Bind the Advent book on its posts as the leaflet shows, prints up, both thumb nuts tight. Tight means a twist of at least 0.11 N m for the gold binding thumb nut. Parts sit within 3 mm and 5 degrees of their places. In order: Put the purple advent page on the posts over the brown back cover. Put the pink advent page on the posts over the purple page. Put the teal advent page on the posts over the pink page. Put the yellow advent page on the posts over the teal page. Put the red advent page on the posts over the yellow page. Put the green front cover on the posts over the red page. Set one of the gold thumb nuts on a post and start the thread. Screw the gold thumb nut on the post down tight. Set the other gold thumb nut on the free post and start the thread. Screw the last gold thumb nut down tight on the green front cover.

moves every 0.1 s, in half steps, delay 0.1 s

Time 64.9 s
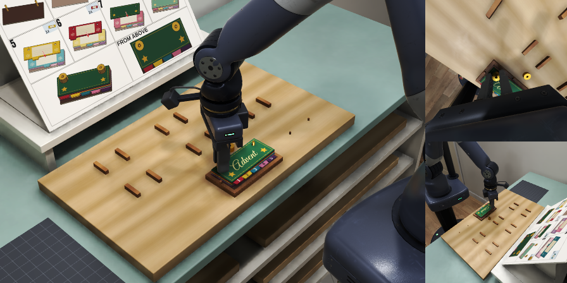C540 R504699471500600500495500600017e550573450

R503500500500562500508
R503500500500524500500
hold
R502500499500492500500
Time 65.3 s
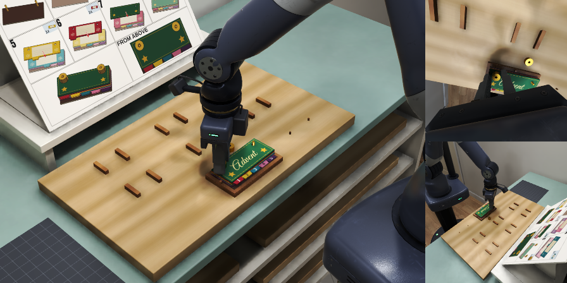C540 R504699471500600500524500597025e550573450

R502498499500456500500
R501498502500418500500
R501498502500396500500
R503500500500392500500
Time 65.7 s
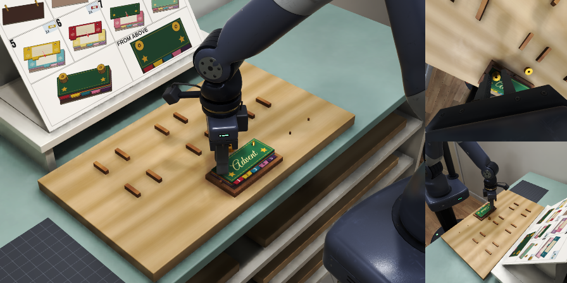C540 R504699471500600500483500598025e550573450

R502500499500396500500
R502498499500394500500
R501498502500394500500
R503498500500394500500
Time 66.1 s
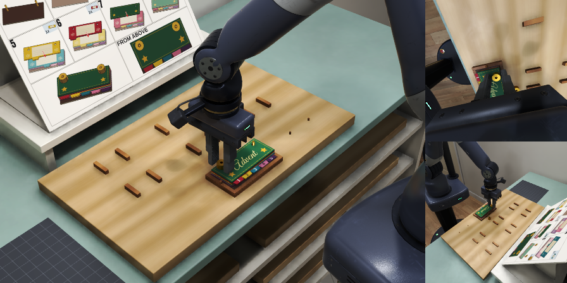C540 R504699471500600500418500557025e550573450

R503500500502394499500
R503500500502396499500
R503498500500394500500
R503498500500394500500
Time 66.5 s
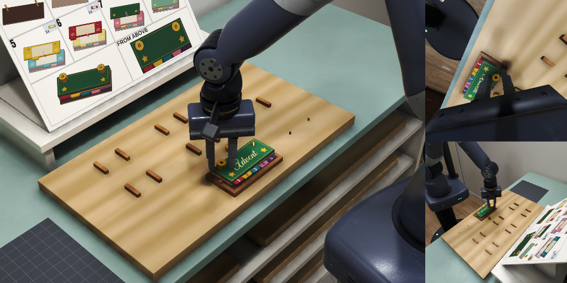C540 R504699471500600500404500472025e550573450

R500498500500394500500
R500500500502394499500
R503500500502396499500
R503498500502394499500
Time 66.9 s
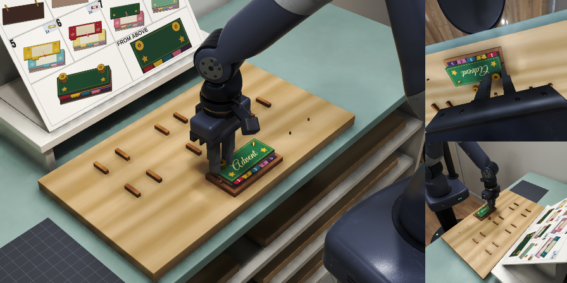C540 R504699471500600500443500418025e550573450

R503498500499396498500
R502498499499394498500
R503500500500394500500
R501498502502394499500
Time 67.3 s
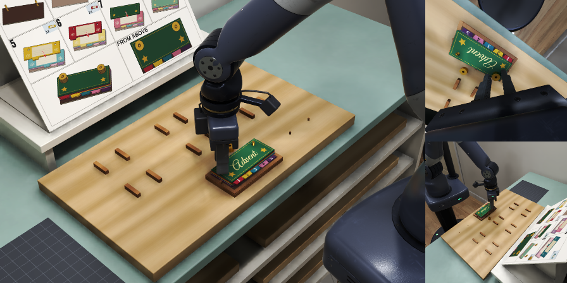C540 R504699471500600500518500402025e550573450

R501498502502396499500
R502500499500394500500
R502500499500394500500
R503498500500394500500
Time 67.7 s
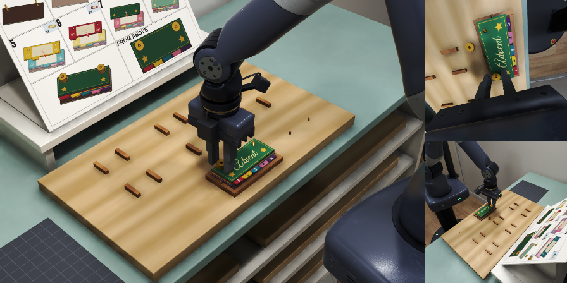C540 R504699471500600500588500452025e550573450

R503498500500394500500
R503498500500394500500
R501500502502396499500
R501500502502394499500
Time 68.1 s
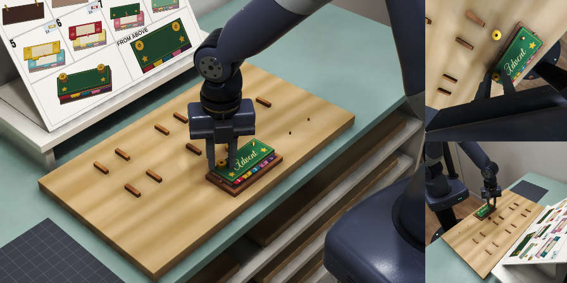C540 R504699471500600500598500518025e550573450

R502498499500394500500
R502498499500402500500
R503498500500438500500
R503500500500476500500
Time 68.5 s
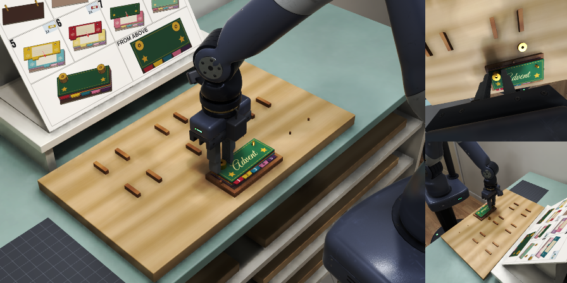C540 R504699471500600500562500579025e550573450

hold
R502498499500500500489
hold
R501498502
